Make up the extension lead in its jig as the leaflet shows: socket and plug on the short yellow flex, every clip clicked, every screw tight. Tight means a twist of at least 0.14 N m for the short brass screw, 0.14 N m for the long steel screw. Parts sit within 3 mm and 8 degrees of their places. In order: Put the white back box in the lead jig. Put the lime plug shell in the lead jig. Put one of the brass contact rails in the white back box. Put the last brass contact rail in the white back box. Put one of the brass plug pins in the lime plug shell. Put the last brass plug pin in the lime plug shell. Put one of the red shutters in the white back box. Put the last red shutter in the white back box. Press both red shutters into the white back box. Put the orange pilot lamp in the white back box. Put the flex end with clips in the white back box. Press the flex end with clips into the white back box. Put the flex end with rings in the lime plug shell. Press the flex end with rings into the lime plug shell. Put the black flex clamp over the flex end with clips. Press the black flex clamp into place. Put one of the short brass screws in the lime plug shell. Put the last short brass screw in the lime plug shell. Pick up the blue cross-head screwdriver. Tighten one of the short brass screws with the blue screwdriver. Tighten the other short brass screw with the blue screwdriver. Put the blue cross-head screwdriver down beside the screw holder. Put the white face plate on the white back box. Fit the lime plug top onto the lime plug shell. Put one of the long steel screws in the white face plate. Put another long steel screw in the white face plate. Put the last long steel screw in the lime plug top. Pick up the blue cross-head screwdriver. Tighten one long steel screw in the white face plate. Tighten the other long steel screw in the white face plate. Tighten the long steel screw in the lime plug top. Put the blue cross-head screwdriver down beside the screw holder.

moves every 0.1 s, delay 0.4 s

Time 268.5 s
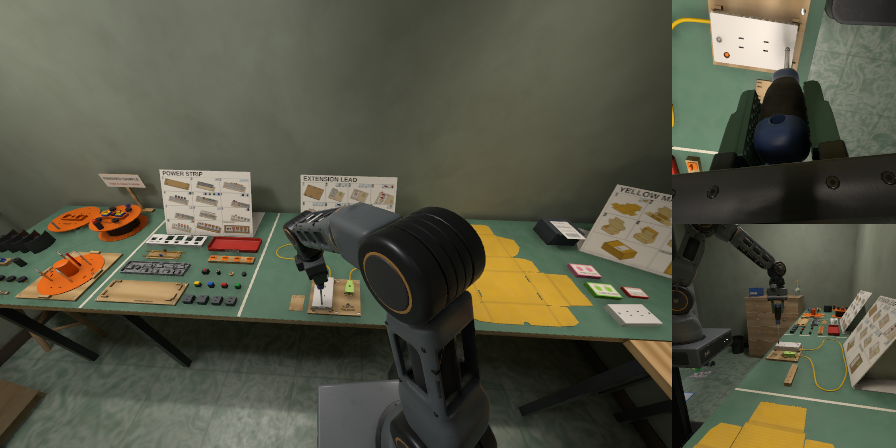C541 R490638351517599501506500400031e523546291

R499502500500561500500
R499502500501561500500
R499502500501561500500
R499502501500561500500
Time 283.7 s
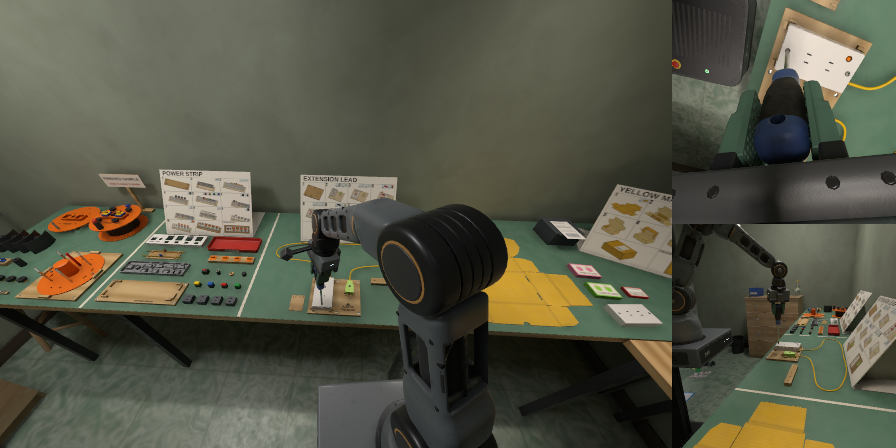C541 R489638351484598492454500589031e529545290

hold
hold
hold
R500503500500513500500
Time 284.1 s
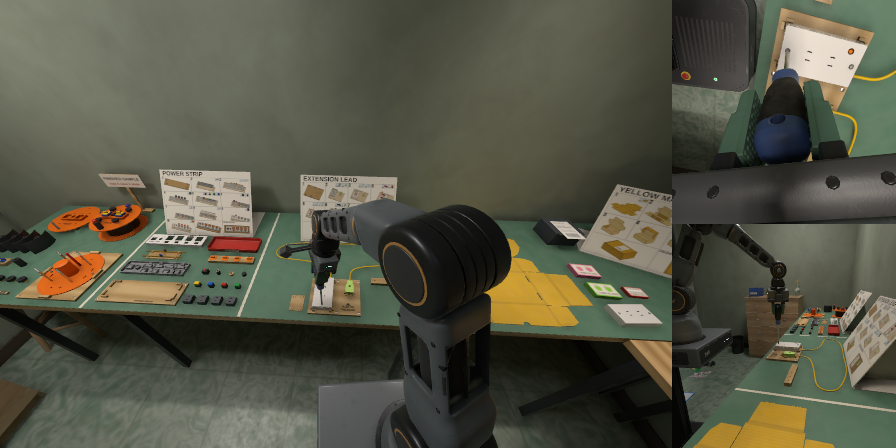C541 R489638351484599494468500595031e529544289

R500503501500523500500
R500503500500517500500
R499503500500507500500
hold
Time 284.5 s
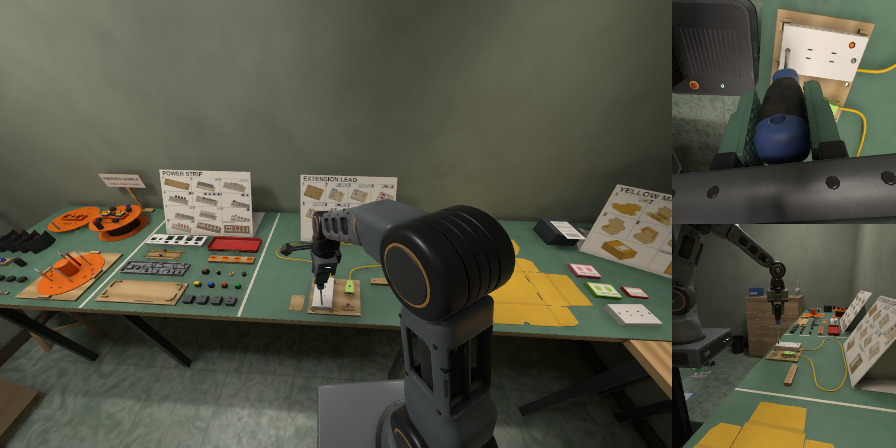C541 R489638351483598496475500597031e530544288

hold
R500503501500513500500
R500503501500523500500
R500503500500518500500
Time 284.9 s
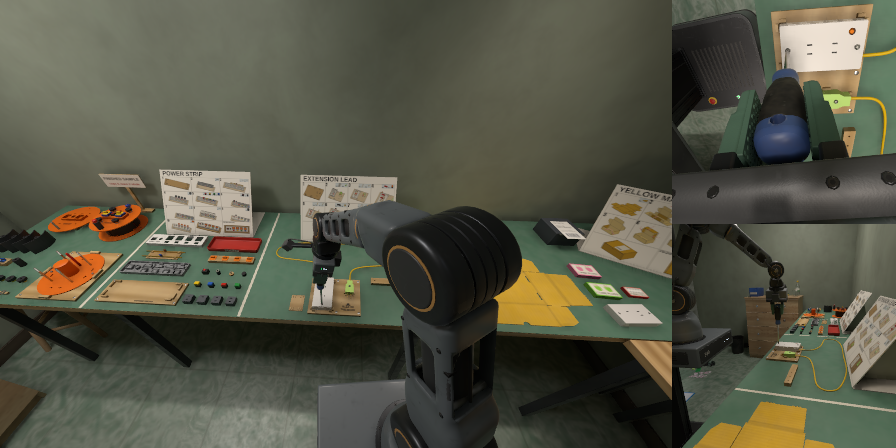C541 R489638351483598499493500600031e530543287

hold
hold
R500503500500513500500
R500503500500523500500
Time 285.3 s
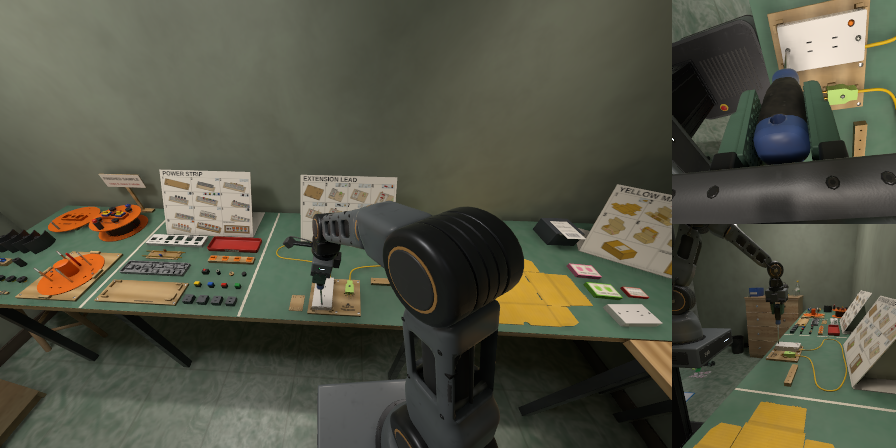C541 R489638351483598501509500600031e530543287

R500503500500517500500
R499503500500508500500
hold
hold
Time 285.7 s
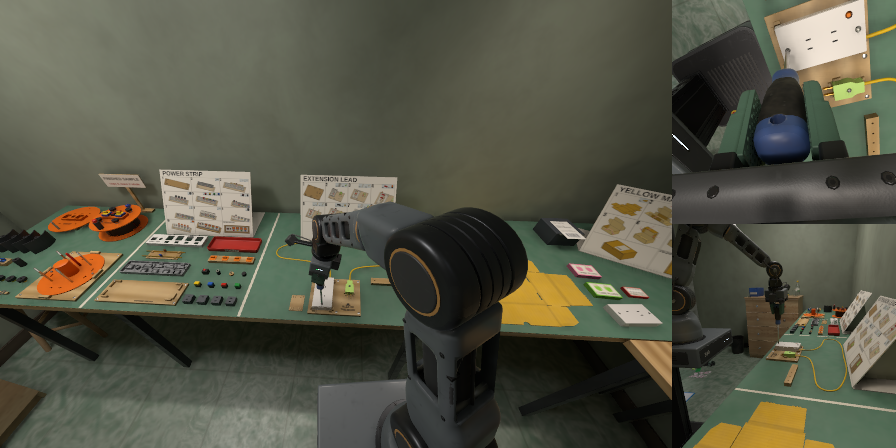C541 R489638351483598504526500597031e531543285

R500502500500495500500
R500501500500489500500
R500499500500491500500
R500497500
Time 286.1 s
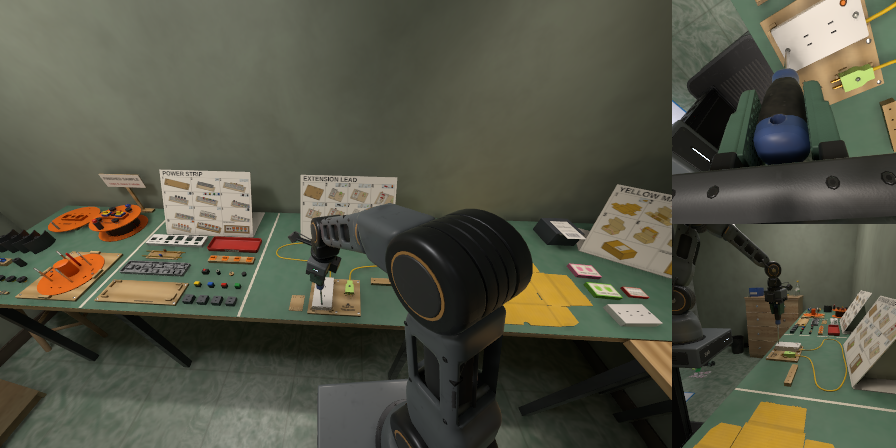C541 R489638351484598506534500594031e530543285

R500495500
R500494500
hold
hold
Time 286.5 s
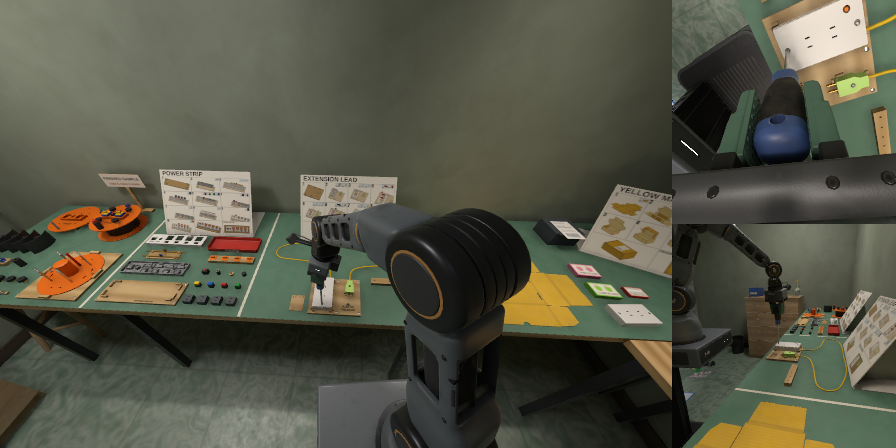C541 R489638351483598504523500597031e531543285

hold
R500499503499485500500
R501497505499468500500
R501498508500455500500
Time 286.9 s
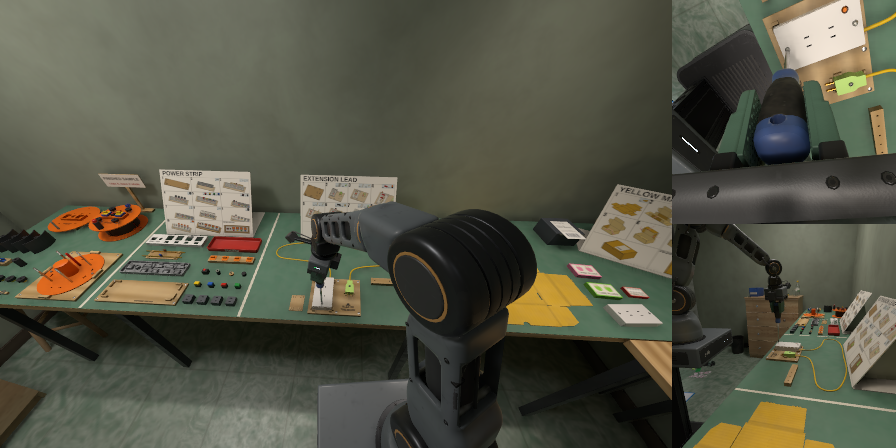C541 R489636351483598505524500597031e531542284

R501499509500447501500
R501500510500443501500
R502500510500443500500
R502500509500443500500
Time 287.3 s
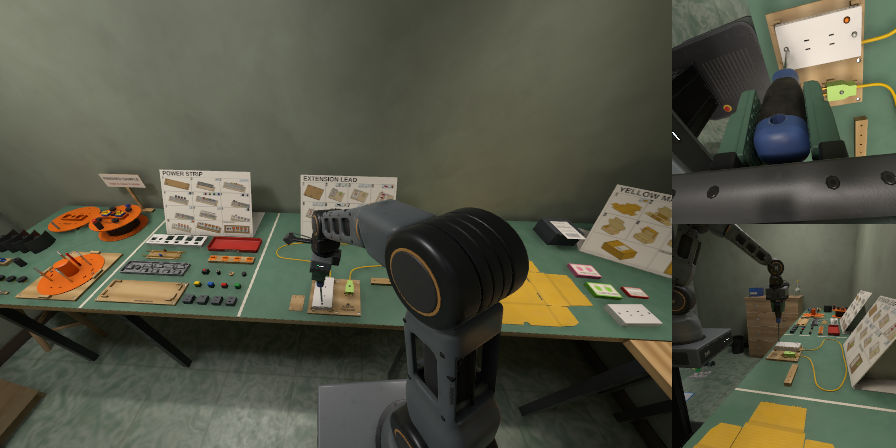C541 R489635352483599498492500600031e530544288

R502500509500443501500
R502500509500442501500
R502500510500442500500
R502500510500443500500
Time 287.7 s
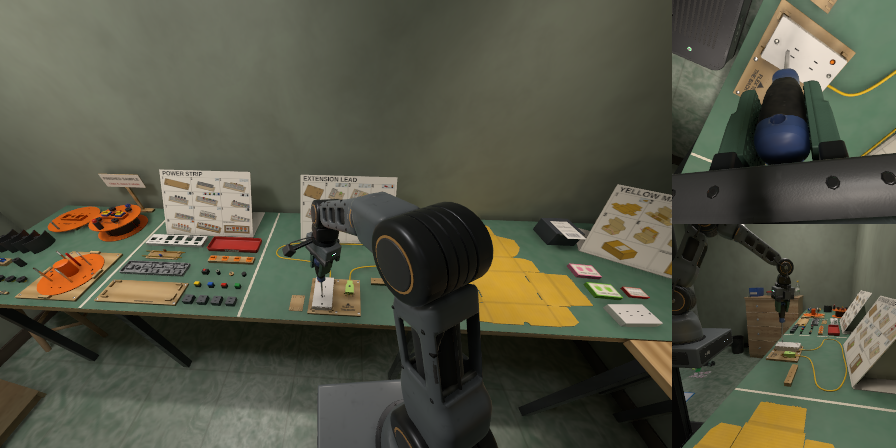C541 R490635356490599486421500561031e527548296

R502500510500443500500
R502499510500443501500
R502499510500443501500
R502500510500443500500
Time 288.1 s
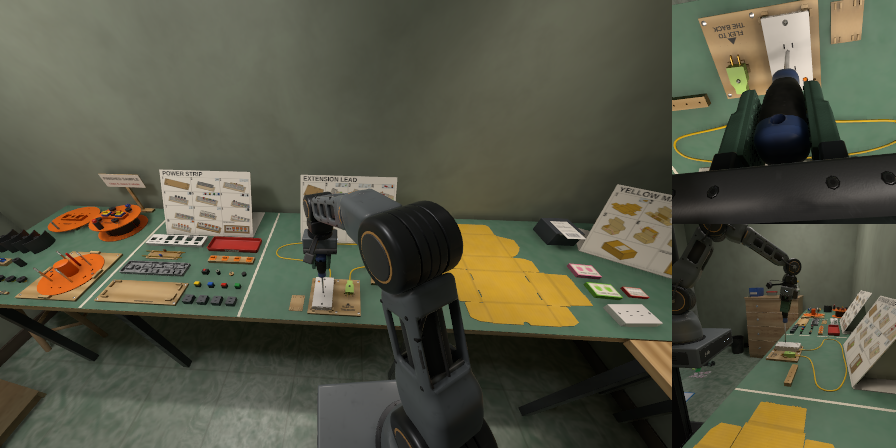C541 R491636361504598483402500480031e523551301

R502500510500442500500
R502500511500442501500
R502500511500443501500
R502500511500443500500
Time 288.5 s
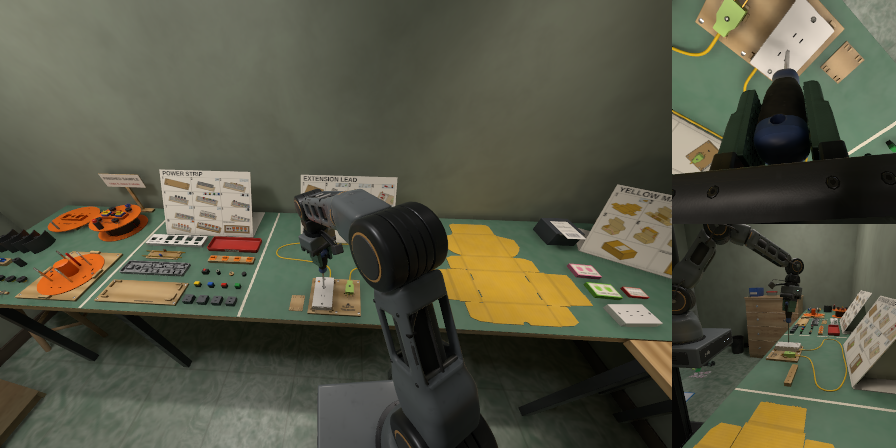C541 R491635364514599490442500419031e522552301

R501499511501442500500
R501499510500442501500
R501500510500443500500
R501500509500448500500
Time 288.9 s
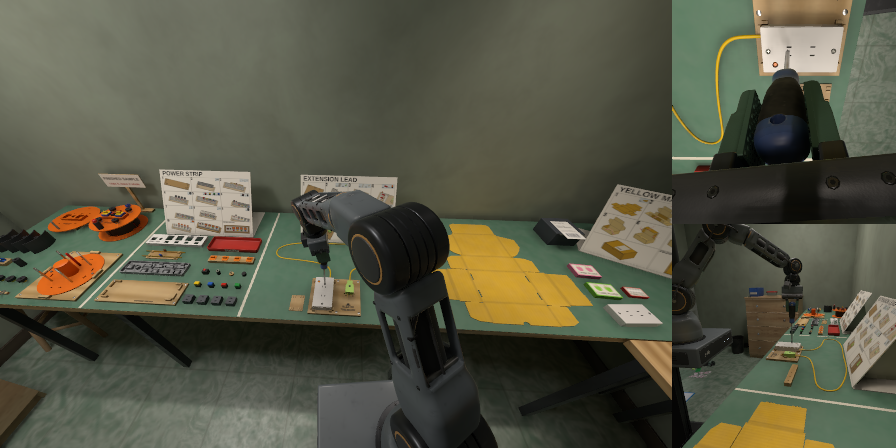C541 R492636370516599505534500406031e522551299

R501499508500456500500
R500499504500474500500
R500500501500491500500
R500500500500498500500
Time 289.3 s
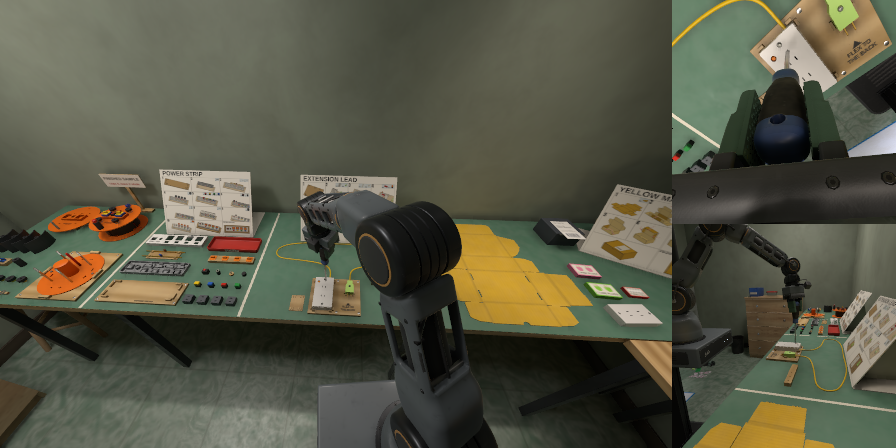C541 R492636374506598516593500463031e524549298

hold
hold
R497502500
R494503501
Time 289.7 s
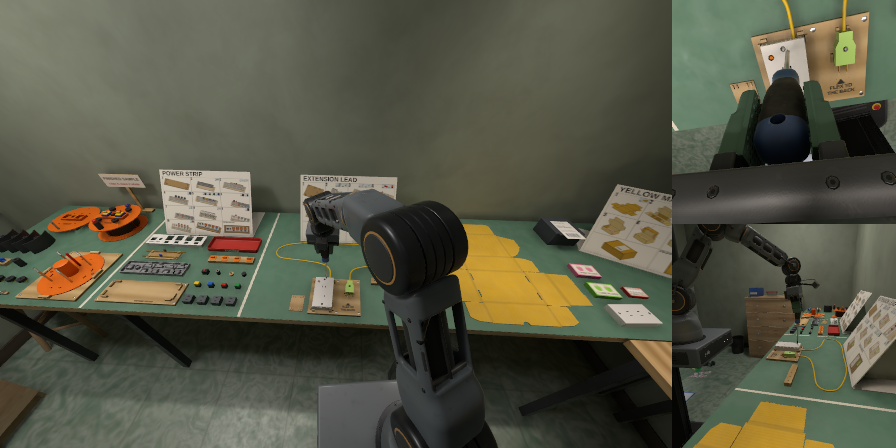C541 R492635376501598517600500494031e525549298

R495505501
R498505501
hold
hold
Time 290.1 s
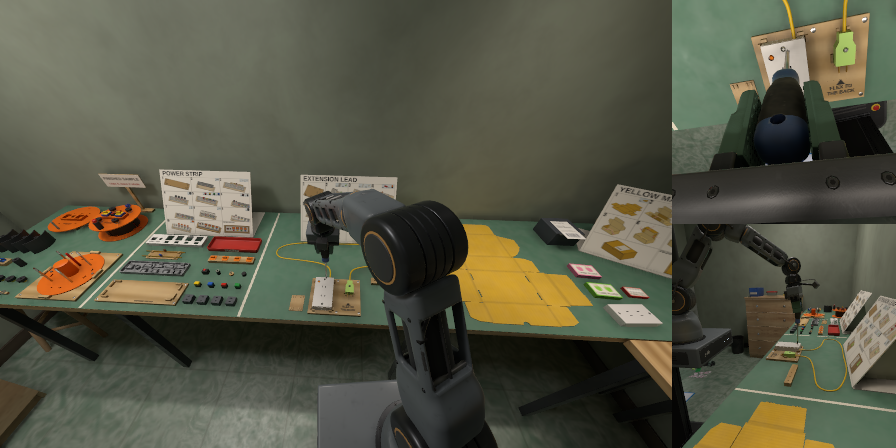C541 R492636376501598517600500495031e524550299

R500502500500525500500
R501502500500550500500
R501502500500559500500
R500502499500560500500
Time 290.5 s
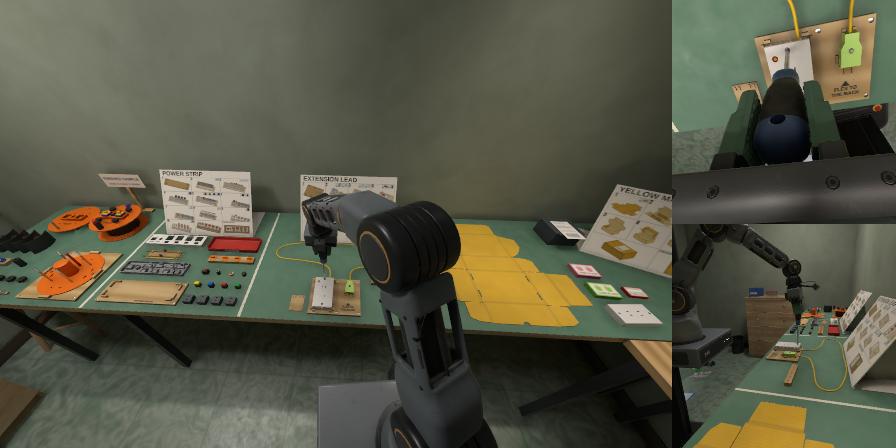C541 R491637376501598517600500495031e524550299

R500502499500560500500
R500502499500561500500
R500502499501561500500
R500502499501561500500
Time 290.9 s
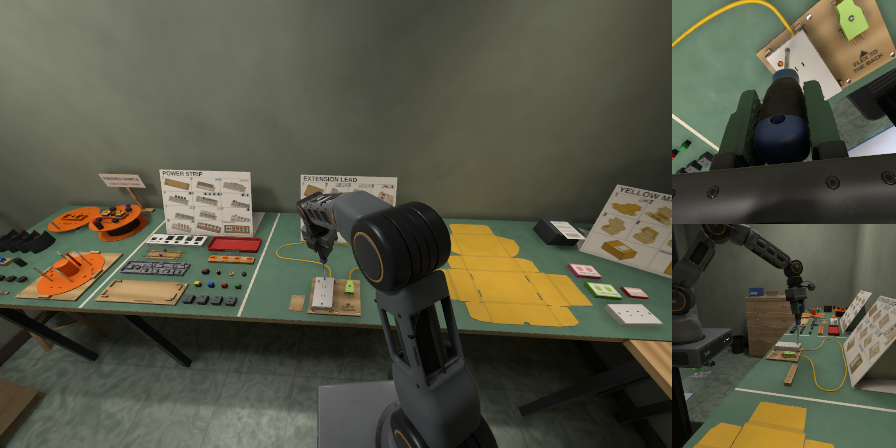C541 R491638376512599513574500433031e521553302

R500502500501560500500
R500502500500560500500
R499502500501560500500
R499502500501561500500
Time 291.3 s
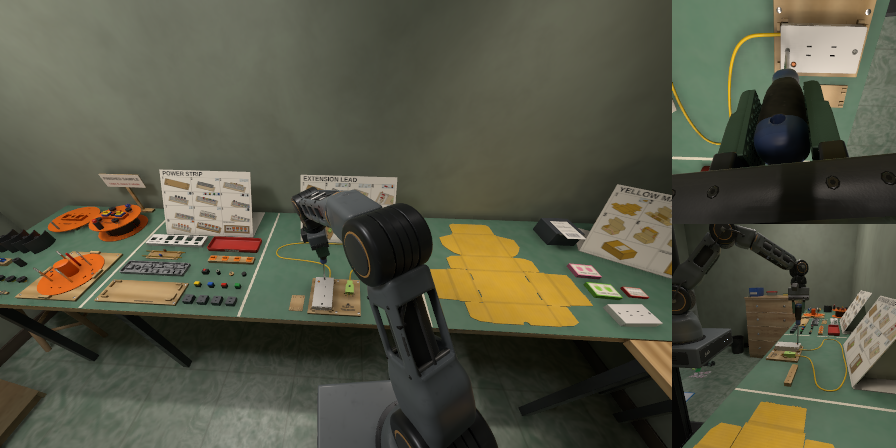C541 R491638376518598499494500400031e519557307

R499502500501561500500
R499502501501560500500
R499502501501560500500
R499502501501561500500
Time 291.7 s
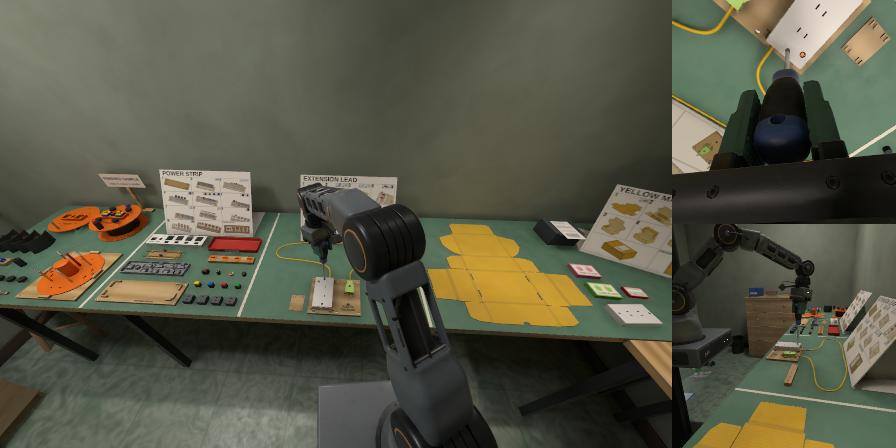C541 R491638375510598486419500442031e520559311

R499502501501561500500
R499502501501561500500
R500502501501560500500
R500502501500560500500
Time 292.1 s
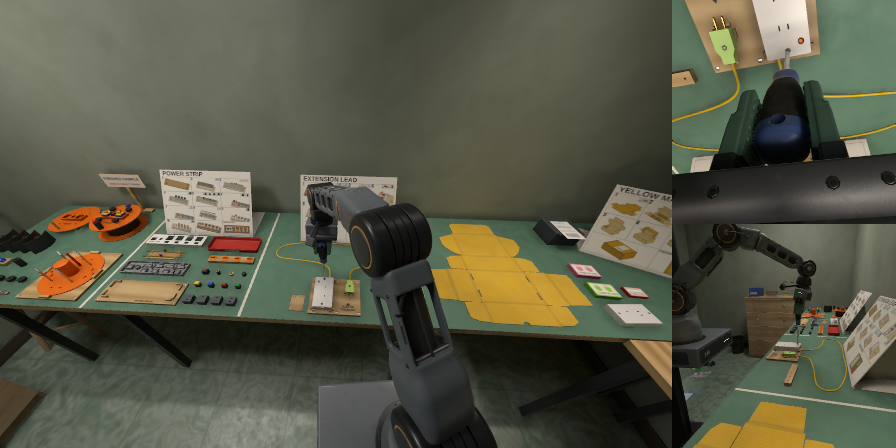C541 R490638376495598483404500527031e523558310

R500502502500561500500
R500502501500557499500
R500502501500536499500
R500502500500513500500
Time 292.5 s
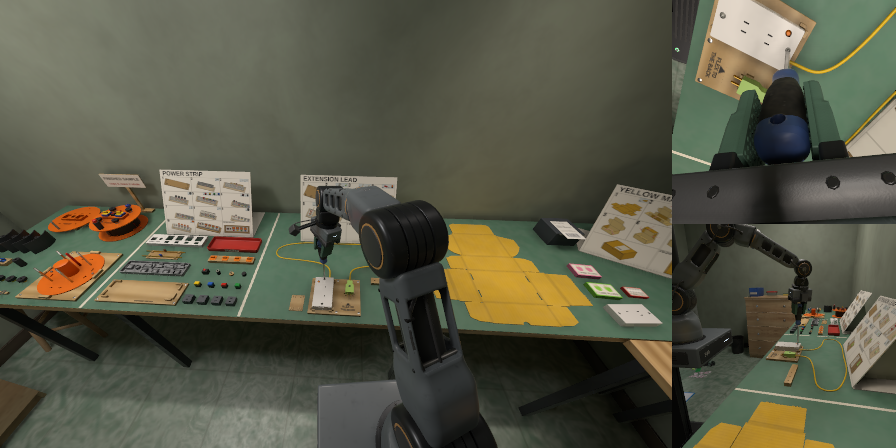C541 R490638376484598493461500592031e526554306

hold
R500502500
R500502500500499500500
R500499500500494500500
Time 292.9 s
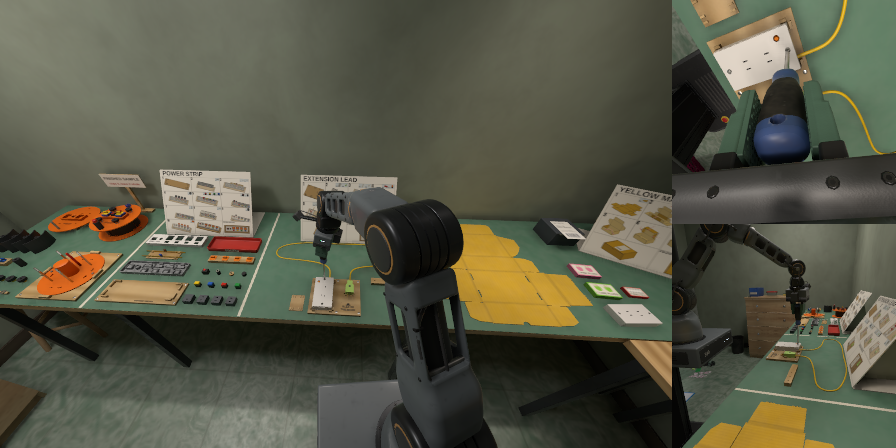C541 R490638376483599504525500597031e527551303

R500496500500486500500
R499495500500468500500
R499497499500451500500
R500499500500443500500
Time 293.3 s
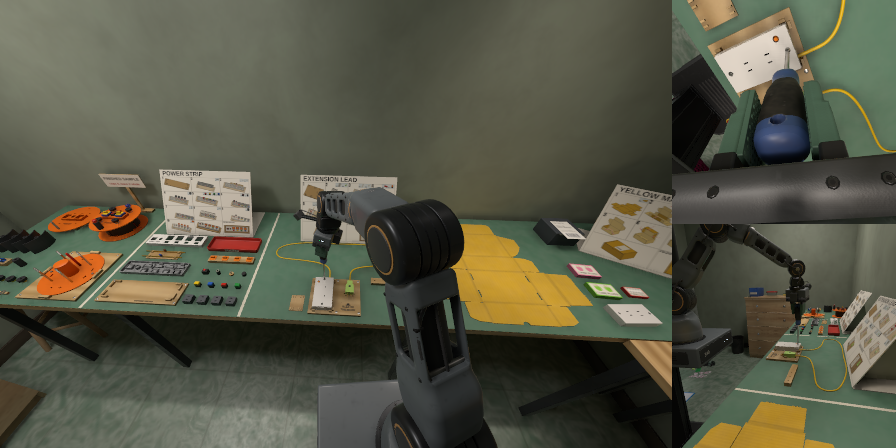C541 R490638376483598504522500598031e527551303

R501499500500442500500
R501500499500441501500
R501500499500441501500
R501500500500441500500
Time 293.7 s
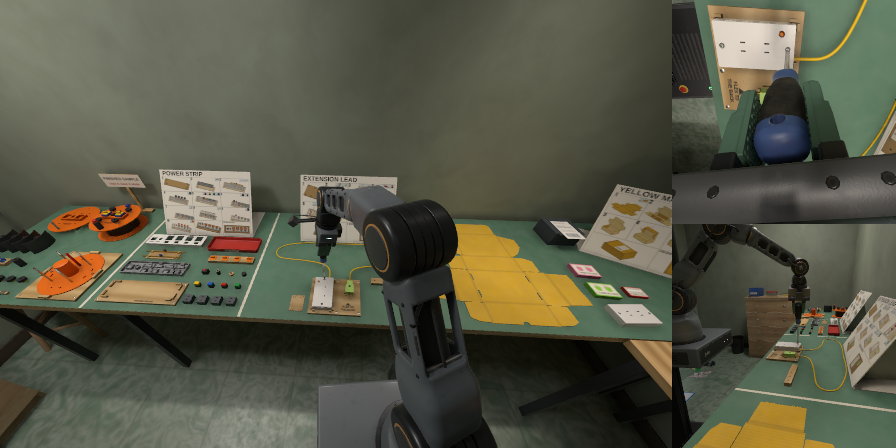C541 R490636376484599495470500595031e526553305

R500500500500441500500
R500500500500442500500
R501500500500442500500
R501499500500441500500
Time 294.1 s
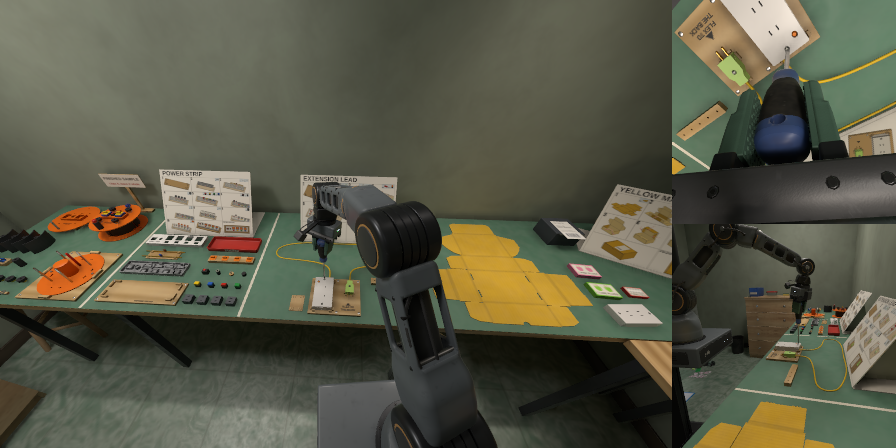C541 R490636376495599484404500528031e523558310

R501499500500442500500
R501500500500442500500
R501500501500442500500
R501500501500441500500
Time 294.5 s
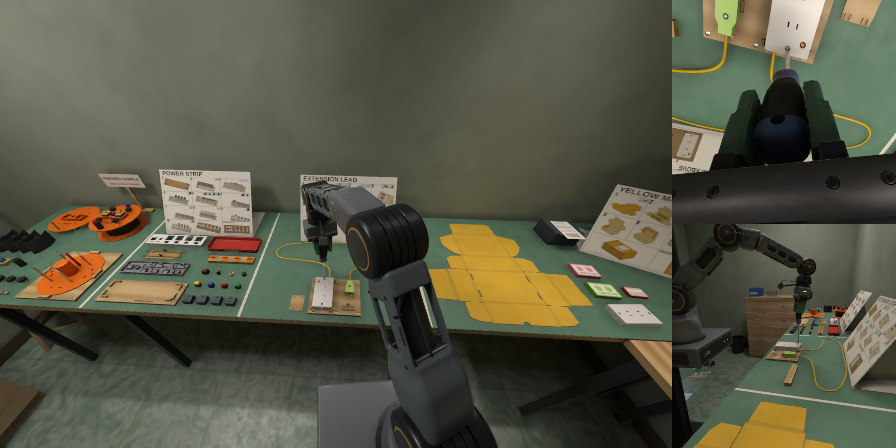C541 R491636376510599486417500444031e520559310

R500500501499441500500
R500500500499442500500
R500500501500442501500
R500499500500441501500
